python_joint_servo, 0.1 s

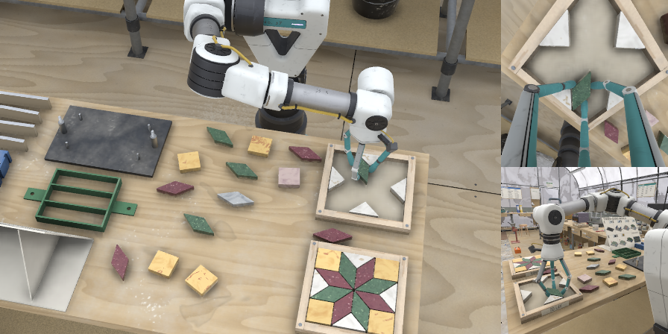R joints 120 -8 -101 89 -69 78 -10, 376 228 29, 0 0 -100, 21 -98 0, 38, tips 0 -27 200, 17 10 200, -25 14 200. Torso joints 229. Base. Camera 1487 98 1446, -61 -8 -79, -12 99 -1
arm.servo_j([2.093, -0.132, -1.757, 1.551, -1.199, 1.358, -0.171])
arm.gripper.move(0.038)
arm.move_thumb(0.000, -0.027, 0.200)
arm.move_index(0.017, 0.010, 0.200)
arm.move_middle(-0.025, 0.014, 0.200)
torso.move(0.229)
base.move(0.000, 0.000, 0.000)

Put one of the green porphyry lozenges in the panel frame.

arm.servo_j([2.092, -0.132, -1.758, 1.552, -1.201, 1.356, -0.170])
arm.gripper.move(0.023)
arm.move_thumb(0.000, -0.024, 0.199)
arm.move_index(0.016, 0.009, 0.200)
arm.move_middle(-0.022, 0.010, 0.200)
